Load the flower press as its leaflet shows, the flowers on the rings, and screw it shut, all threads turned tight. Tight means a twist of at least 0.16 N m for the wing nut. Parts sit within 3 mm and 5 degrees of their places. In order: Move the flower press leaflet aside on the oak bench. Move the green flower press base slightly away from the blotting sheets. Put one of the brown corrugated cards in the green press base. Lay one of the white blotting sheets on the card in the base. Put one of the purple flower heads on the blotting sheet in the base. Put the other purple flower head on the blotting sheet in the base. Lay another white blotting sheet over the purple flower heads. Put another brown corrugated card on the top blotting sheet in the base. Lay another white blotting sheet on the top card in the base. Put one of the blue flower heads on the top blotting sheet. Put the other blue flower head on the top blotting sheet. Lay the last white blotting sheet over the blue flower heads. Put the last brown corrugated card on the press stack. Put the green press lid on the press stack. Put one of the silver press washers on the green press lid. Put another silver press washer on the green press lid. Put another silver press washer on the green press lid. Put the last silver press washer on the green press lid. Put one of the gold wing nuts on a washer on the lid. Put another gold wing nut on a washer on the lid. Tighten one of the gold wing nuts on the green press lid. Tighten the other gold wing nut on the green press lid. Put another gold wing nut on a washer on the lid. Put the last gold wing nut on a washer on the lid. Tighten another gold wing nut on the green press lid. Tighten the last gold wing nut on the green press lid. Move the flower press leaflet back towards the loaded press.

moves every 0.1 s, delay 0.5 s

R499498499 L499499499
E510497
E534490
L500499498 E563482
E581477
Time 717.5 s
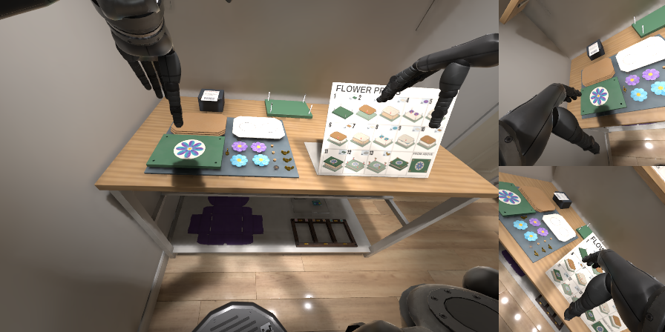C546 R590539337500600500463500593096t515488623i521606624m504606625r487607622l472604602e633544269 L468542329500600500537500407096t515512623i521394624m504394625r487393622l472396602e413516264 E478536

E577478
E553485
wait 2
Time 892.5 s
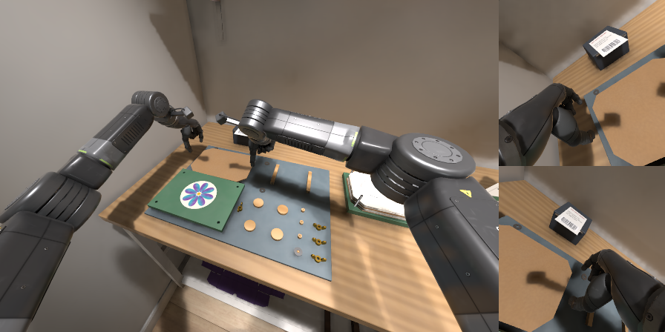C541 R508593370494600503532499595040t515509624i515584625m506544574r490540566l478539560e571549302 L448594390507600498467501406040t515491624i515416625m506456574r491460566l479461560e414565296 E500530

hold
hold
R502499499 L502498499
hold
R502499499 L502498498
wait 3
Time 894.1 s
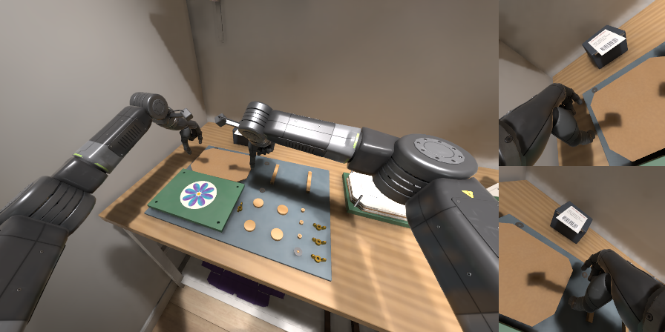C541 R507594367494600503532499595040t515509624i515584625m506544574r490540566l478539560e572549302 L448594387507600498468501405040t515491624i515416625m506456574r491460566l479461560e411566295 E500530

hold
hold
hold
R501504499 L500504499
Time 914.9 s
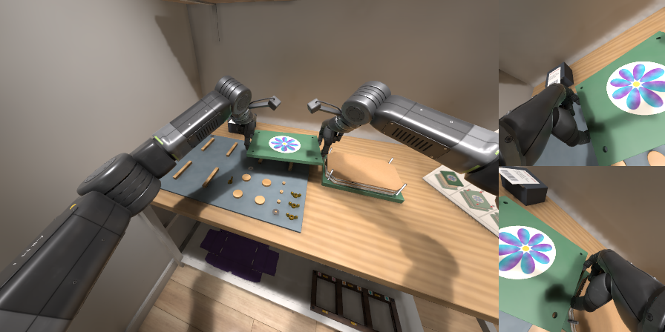C541 R566584371494600502519500598040t515509625i515584626m506543574r490540566l479539559e612549283 L505584382506600499484500401038t510489624i513415625m506456569r490459562l479460556e444559304 E500530

Ri502498500 Lt505495500i503505500m500500499r500500498l501500499
Rt504499500i502499500m500500501r500500501l500500501 Lt505496500i503504500m500500498
R494497499i502500500m500500502r500500502l500500502 Lt505498500i502502500 B500496498
Rt504499500 Lt505500500 B502486490
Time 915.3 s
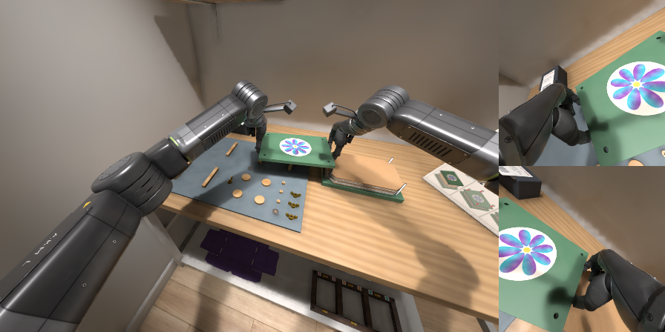C541 R572586370493600502517499598036t511513624i513583625m506543571r491540563l479539556e616550279 L512586380506600500485501401038t510490624i513416625m506456571r490460564l478460557e448559304 E500530

Rm500500502r500500502 Li503501500 B503472480
Rl501500501 L511497497t504501500i502500500m500500501r500500501l500500501 B505458470
B505450465
Rm500500501 Lm500500502 B505446462
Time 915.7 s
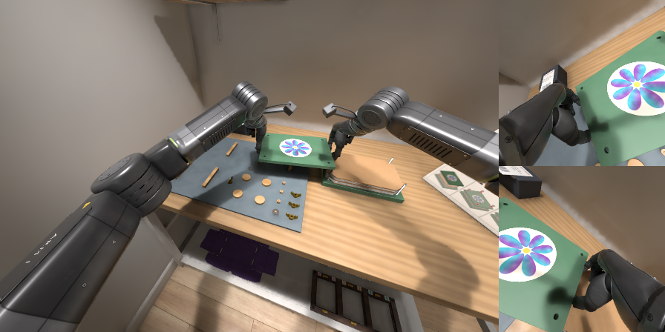C541 R573587370493600502517499598036t511512624i513583625m506543569r490541561l479540555e616550279 L512586380506600500485501401036t510488624i513417625m506456571r490460562l479460556e448560304 E500530

Ri502500500 Lr500500501 B504450465
Rl500499501 Ll500500501 B504458471
Rt504498501r500500501 Lm500500501 B503471480
B502487491
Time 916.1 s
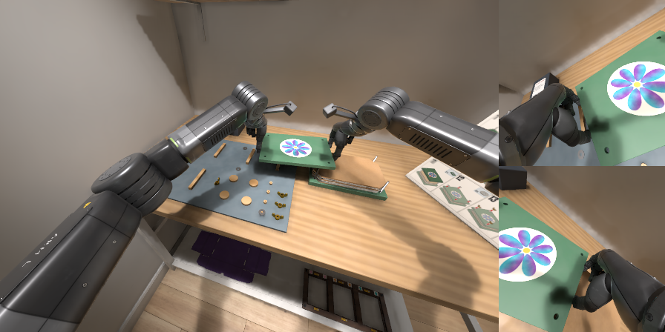C541 R573586370494600502517499598036t511512624i513583625m506543571r490541564l479540557e618550279 L513586380507600500485501401037t510488624i513417625m506456570r490460562l479460556e450560304 E500530

hold
hold
hold
Lr500500501
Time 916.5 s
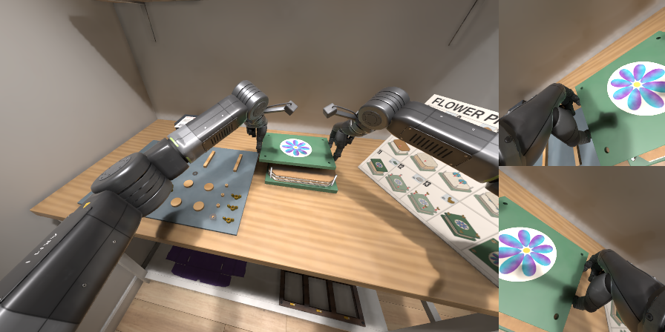C541 R572587369493600502518499598036t511512624i513583625m506543572r490541564l479540558e615550279 L512586379506600500485501401037t510488623i513417625m506456572r491460564l479460557e447559304 E500530

hold
hold
hold
hold
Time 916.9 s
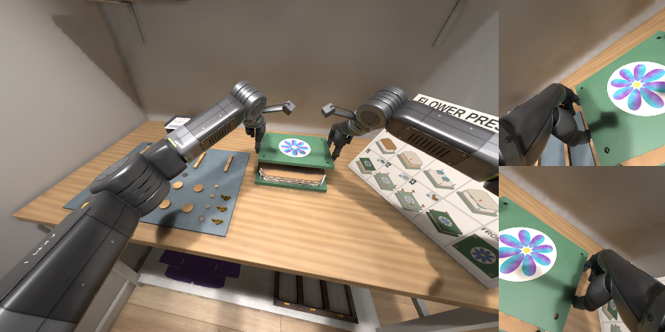C541 R572586370493600502517499598037t511511624i513583625m506543572r490541565l479539558e615550279 L511586380506600500485501401037t510488623i513417625m506456572r491460564l479460558e447560304 E500530

hold
hold
hold
hold
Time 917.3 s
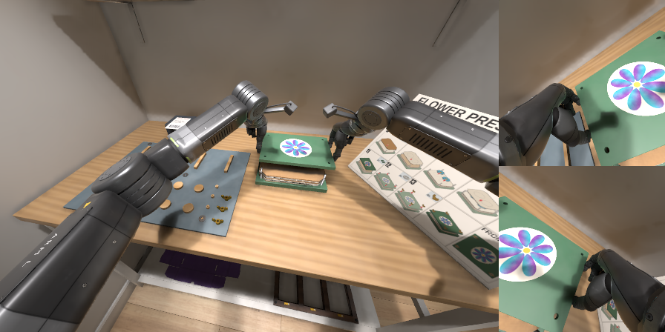C541 R573587370493600502518499598037t511511624i513583625m506543572r490541565l479539558e616550279 L512586380506600500485501401037t510488623i513417625m506456572r491460565l479460558e448560304 E500530

hold
R491498493499499500500 L503499490499501499500
R488499487 L501501485498501499500
R486501483498498500500 L499504481497502499500
R487502484 L499505481
R489504489 L501505486
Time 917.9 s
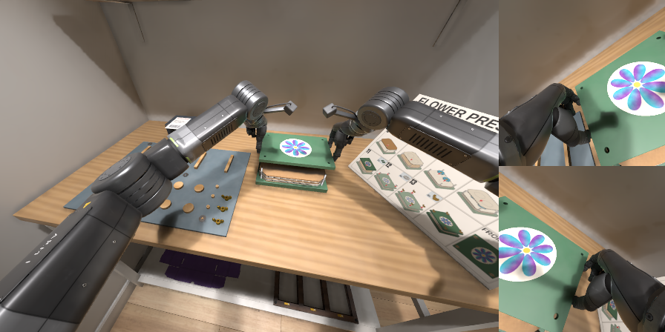C541 R573587370493600502517499598037t511511624i513583625m506543572r490541565l479539558e616550279 L512586380506600500485501401037t510488623i513417625m506456572r491460565l479460558e448560304 E500530

R491504495 L504505492
R493504499 L505504496
R494504499 L506504497
R493503499 L506503497
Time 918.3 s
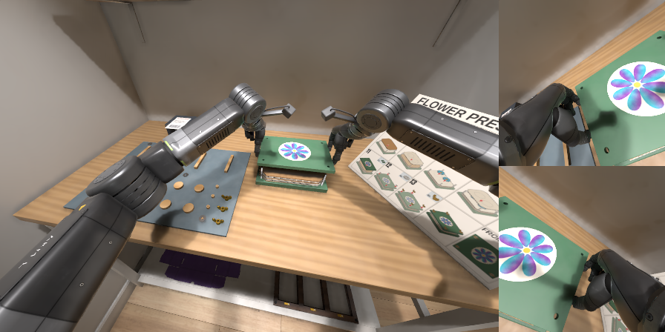C541 R571588365494600500517501598037t511511624i513583625m506543572r490541565l479539558e617550278 L510588375506600498485499401037t510488623i513417625m506456572r491460565l479460558e445561304 E500530

R493502498 L505502496
R493500499500499501500 L505501496
R493499499
hold
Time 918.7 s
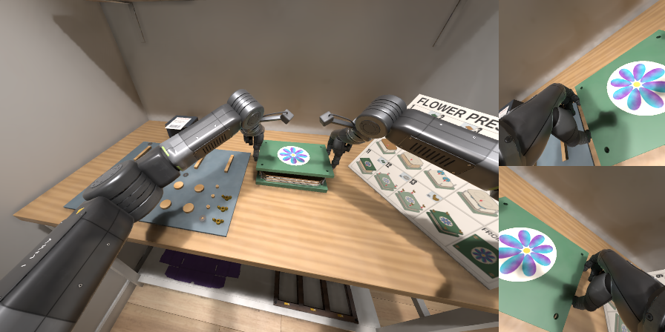C541 R570590364494600499517502598037t511511624i513583625m506543572r490541565l479539558e618551277 L510590373506600497485498401037t510488623i513417625m506456572r491460565l479460558e442564304 E500530

hold
hold
R493501499 L506501497
R493505499 L506505497
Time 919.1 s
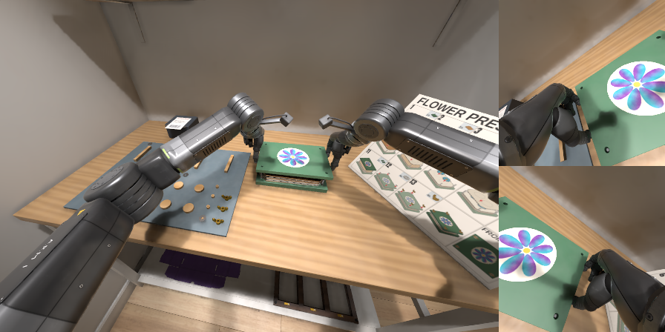C541 R570592363494600499518502598037t511511624i513583625m506543572r490541565l479539558e618552277 L510593373506600497485498401037t510488623i513417625m506456572r491460565l479460558e442565303 E500530

R493508499 L506508496
R494506499 L505506496t505501501
R498503498i502501501m500500501 L501502497t505502501i503499500m500500501l500501501
R502499497t504497500i502502501r500500501l500500501 L497499498t504503501i502498501r499500501
R505497497t504496500i502502500m500500502 L493498499500501499500t504504500i502497500m500500502
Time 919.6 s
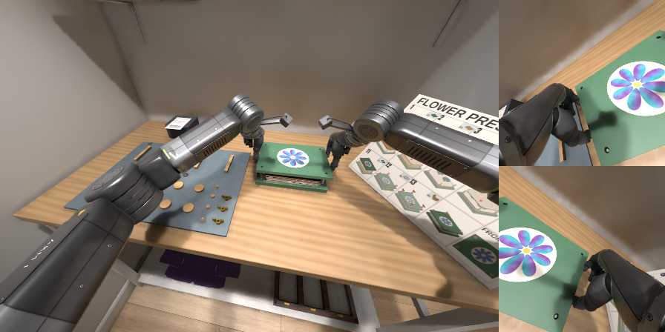C541 R570593364494600499518502598037t511511624i513583625m506543572r490541565l479539558e618553277 L510593374506600497485498401037t510488623i513417625m506456572r491460565l479460558e442565303 E500530

R506496497500499500500i502502500 L491498500i501498500m500500501r500500501l500500501
R505494498 L493494500
R502488499 L497488500
R500481499 L499480499
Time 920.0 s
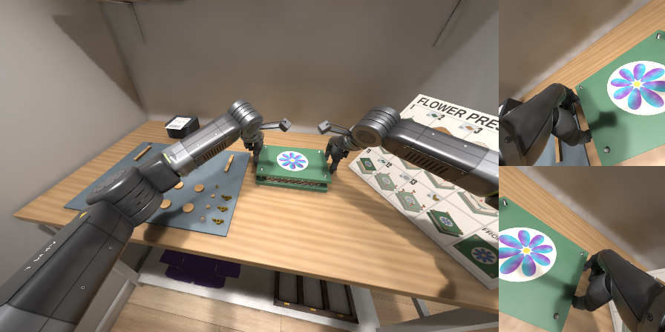C541 R571596363493600499517502598038t511511625i513584625m506543573r490541565l479539559e618554277 L509596373507600497484498401038t512489624i513416625m506457573r490460565l479461559e441567303 E500530

R499476498e498488501 L499476499
R499478498 L499477498
R499482499 L499482498
R499491499 L499491499
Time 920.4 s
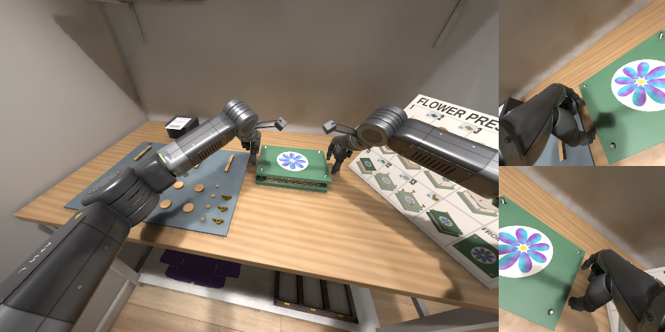C541 R573595363493600499516502599042t515507625i515586626m506543574r490541566l479539559e620554275 L507595374507600497484498401042t515492624i515414625m506457574r490460566l478461560e439568303 E500530

L499495500
R499498499
hold
hold
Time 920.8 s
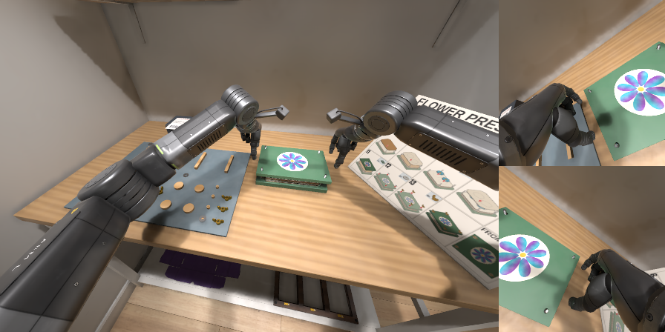C541 R573587363493600499516502599043t515507625i515586626m506543574r490541566l479539559e619551276 L507587374507600497484498401043t515493624i515414625m506457574r490460566l478461560e440564304 E500530

hold
L498499499
R498499499 L497500499
hold
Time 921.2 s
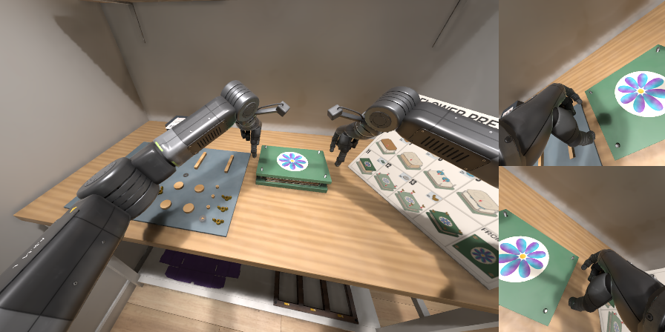C541 R573586363493600499516502599043t515507625i515586626m506543574r490541566l479539559e619550276 L507586374507600497484498401043t515493624i515414625m506457574r490460566l478461560e441562304 E500530

hold
hold
hold
Rt500498500i499502500
Rt500493500i499508500
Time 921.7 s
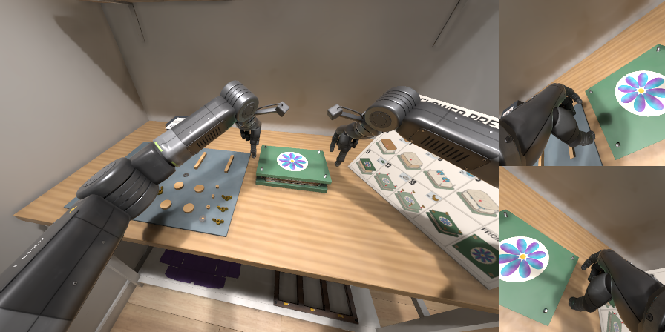C541 R573586363493600499516502599043t515507625i515586626m506543574r490541566l479539559e619550276 L507586374507600497484498401043t515493624i515414625m506457574r490460566l478461560e441562304 E500530

Rt500486500i500515499
Rt500484499i500515498
Rt501488498i501510498
hold
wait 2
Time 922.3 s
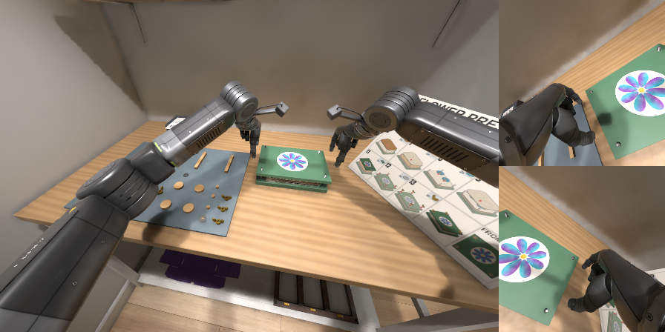C541 R573586363493600499516502599050t515502625i514592626m506543574r490541566l479539559e619550276 L507586374507600497484498401043t515493624i515414625m506457574r490460566l478461560e440562304 E500530

hold
hold
hold
hold
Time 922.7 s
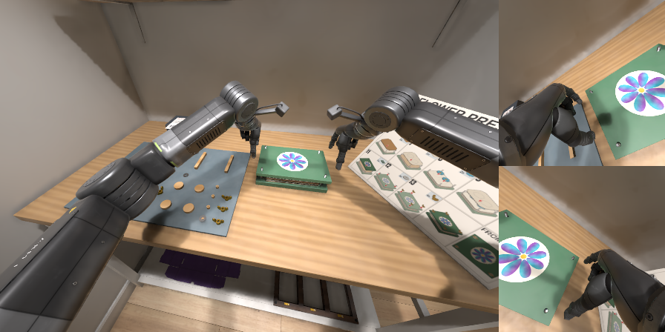C541 R573586363493600499516502599072t516488623i515605624m506543574r490541566l479539559e619550276 L507586374507600497484498401043t515493624i515414625m506457574r490460566l478461560e440562304 E500530

hold
Lt500501500i500499500
Lt500505501i500494501
Lt500512501i500487500
Lt500516499i500484498
Lt500513498i500488498
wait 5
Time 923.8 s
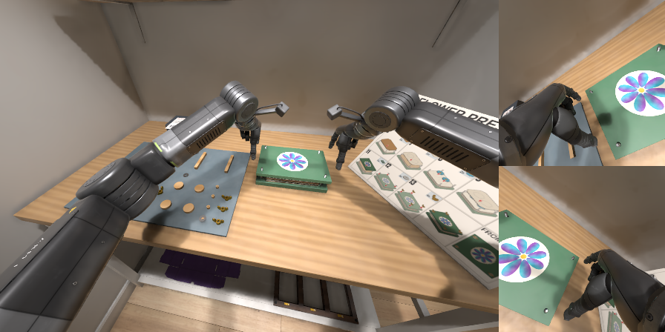C541 R573586363493600499516502599072t516487623i515605624m506543574r490541566l479539559e619550276 L507586374507600497484498401061t515505625i515401625m506457574r490460566l478461560e440562304 E500530

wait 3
R493498497t499504502i499489502 L494499498500502500500t500491501i500504501
R485499493500499499500t499510501i499484500 L489499498500503500500t500486502i500509502
R474499488501497499500t500513501i500484495 L481499497500506500500t500486499i500513501
R465499484501497499500t500512501i500488488 L476499496501508500500t500489493i500514495e476503497
R457500480500496499500i501488484 L469500495501510500500t500489486i500511491
R451500478500495499500t500503497i501490489 L465500495501512500500t501490485i501511484
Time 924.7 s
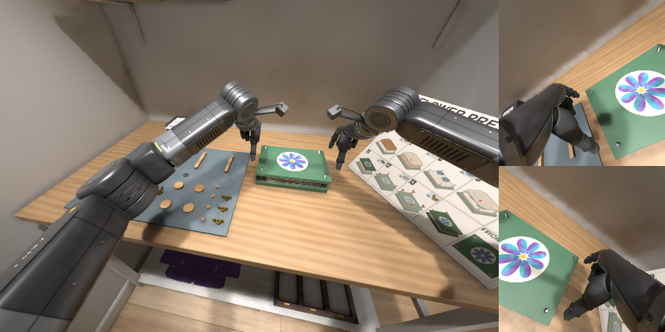C541 R573586363493600499516502599072t516488623i515605624m506543574r490541566l479539559e619550276 L507586374507600497484498401071t515511623i515395624m506457574r490460566l478461560e440562304 E500530

R448500477500495499500t501506492i502490495e483495516 L463501495501513500500t501490489i501511487
R447500476501495499500t501511484i501497499e481494517 L462500495501513501500t501488495i501510493
R447500475501495499500t500511485i500496500e477494519 L462500495501513501500t500497500i500499501
R447500476500495500500t500510490e475496520 L463500494501513500500t500497499i500503499m500500498r500500498l501500498
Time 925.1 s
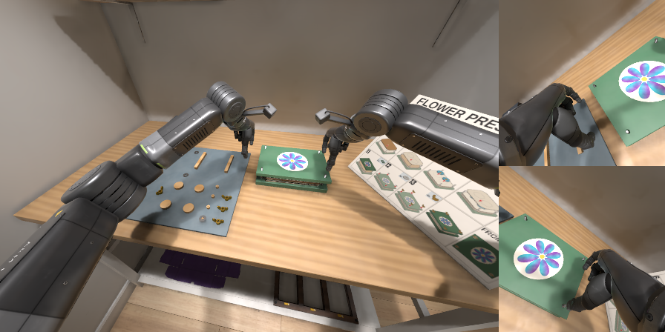C541 R562586358494600500513501599045t515502625i515582616m506543574r490541566l479539559e618550277 L499586373506600497475499403043t515493620i515413622m506457574r490460566l478461560e434564303 E500530

R447501476500495500500t501509496e471495521 L463501494501513500500i501505499m500500501r499500500l501500500
R447501476500495499500t500501499i501497499m500500499 L463501495501512500500m500500501r500500501
R448500476501495499500t500499500i500499500m500501500 L463500495501512501500t501498500m500500501r500500501l500500501
R448500476500495499500t500502500m500501500 L463500494501513501500t501500500
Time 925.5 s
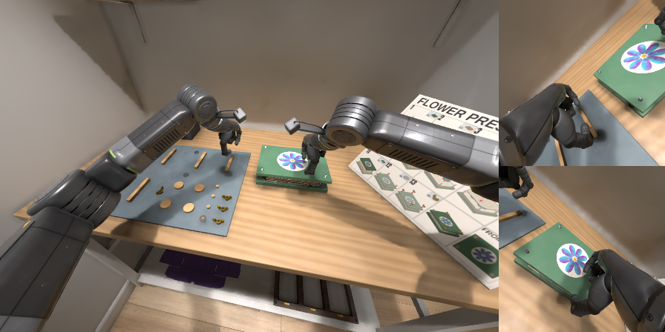C541 R543586349496600500506500600030t516513613i517572608m506543574r490541566l479539559e612548283 L485586371505600498459500409023t516479607i516426608m506457574r490460566l478461560e421566300 E500530

R449501476500495499500m500500501 L463500494501513501500t500498500i500503499m500500497r500500498l500500498
R448501476500495499500t500501500e457494517 L463501495501513500500t500501500i500501500m500500499r499500500l501500500
R448500476501495500500t500502500e455492514 L464501495501513500500t500499500i500499500m500500501r500500501l500500501
R448500476501495500500 L464500495501512501500r500500501l500500501
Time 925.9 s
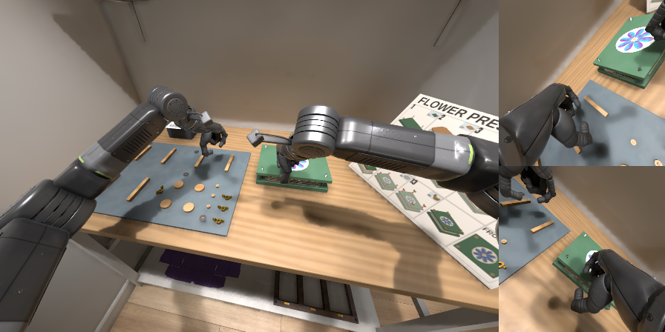C541 R522587340497600500500500600021t516520607i517569607m506543574r490541566l479539559e601546291 L471587369504600498444501417019t516477606i517430608m506457575r490460566l479461560e411568295 E500530

R449500476501495499500 L464500494501512501500i500499500
R450502476501496499500 L465500494501512501500
R452506477501496500500 L467501495501512501500
R457514479500496500500e457504503 L470500496501511501500
